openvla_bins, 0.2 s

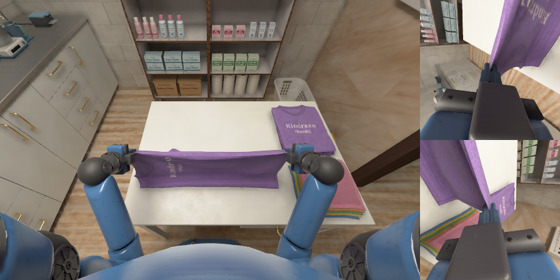R 310 47 691, 0 -15 99, -1 -99 -15, 5. L -306 49 689, 0 -15 99, 0 99 15, 5. Base. Head 0 55. Camera 1621, 0 -57 -82

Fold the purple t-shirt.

128 131 121 133 128 128 17 128 131 122 134 128 128 9 128 128 128 128 128
